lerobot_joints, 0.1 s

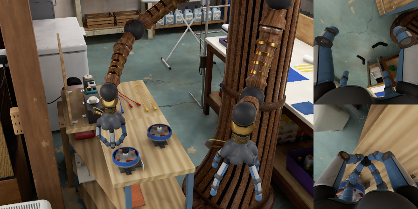R joints 21 60 -99 59 67 -68 -109, 756 -104 41, 1 0 -100, -90 43 -1, 25, tips 0 -22 178, 23 0 178, 0 23 178, -21 0 178. L joints 17 21 18 96 -7 -116 53, 586 542 178, 0 0 -100, 0 -100 0, 195, tips 0 110 179, 110 0 179, 0 -110 179, -110 0 179. Torso joints 597. Base. Camera 1429 1243 1089, -50 -72 -49, -82 58 -1
{"right_j1.pos": 21.2, "right_j2.pos": 60.3, "right_j3.pos": -99.4, "right_j4.pos": 59.1, "right_j5.pos": 66.9, "right_j6.pos": -67.5, "right_j7.pos": -109.4, "right_grip.pos": 13, "right_thumb_x.pos": 0.0, "right_thumb_y.pos": -21.5, "right_thumb_z.pos": 178.0, "right_index_x.pos": 23.2, "right_index_y.pos": 0.3, "right_index_z.pos": 177.9, "right_middle_x.pos": 0.1, "right_middle_y.pos": 23.1, "right_middle_z.pos": 178.1, "right_ring_x.pos": -21.4, "right_ring_y.pos": -0.1, "right_ring_z.pos": 178.2, "left_j1.pos": 17.3, "left_j2.pos": 21.2, "left_j3.pos": 17.7, "left_j4.pos": 95.6, "left_j5.pos": -6.8, "left_j6.pos": -115.7, "left_j7.pos": 53.1, "left_grip.pos": 100, "left_thumb_x.pos": 0.0, "left_thumb_y.pos": 109.7, "left_thumb_z.pos": 178.8, "left_index_x.pos": 109.8, "left_index_y.pos": 0.0, "left_index_z.pos": 178.8, "left_middle_x.pos": 0.0, "left_middle_y.pos": -109.8, "left_middle_z.pos": 178.8, "left_ring_x.pos": -109.8, "left_ring_y.pos": 0.0, "left_ring_z.pos": 178.8, "t1.pos": 596.9, "forward.pos": 0.0, "left.pos": 0.0, "turn_left.pos": 0.0}

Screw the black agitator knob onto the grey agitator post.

{"right_j1.pos": 25.3, "right_j2.pos": 61.9, "right_j3.pos": -102.2, "right_j4.pos": 69.5, "right_j5.pos": 66.3, "right_j6.pos": -70.0, "right_j7.pos": -112.9, "right_grip.pos": 5, "right_thumb_x.pos": 0.0, "right_thumb_y.pos": -8.5, "right_thumb_z.pos": 170.8, "right_index_x.pos": 4.3, "right_index_y.pos": 0.3, "right_index_z.pos": 167.2, "right_middle_x.pos": 0.1, "right_middle_y.pos": 3.3, "right_middle_z.pos": 167.2, "right_ring_x.pos": -2.3, "right_ring_y.pos": -0.1, "right_ring_z.pos": 167.0, "left_j1.pos": 17.3, "left_j2.pos": 21.2, "left_j3.pos": 17.7, "left_j4.pos": 95.8, "left_j5.pos": -6.9, "left_j6.pos": -115.8, "left_j7.pos": 53.1, "left_grip.pos": 100, "left_thumb_x.pos": 0.0, "left_thumb_y.pos": 109.7, "left_thumb_z.pos": 178.8, "left_index_x.pos": 109.8, "left_index_y.pos": 0.0, "left_index_z.pos": 178.8, "left_middle_x.pos": 0.0, "left_middle_y.pos": -109.8, "left_middle_z.pos": 178.8, "left_ring_x.pos": -109.8, "left_ring_y.pos": 0.0, "left_ring_z.pos": 178.8, "t1.pos": 595.2, "forward.pos": -0.1, "left.pos": -0.1, "turn_left.pos": 0.0}
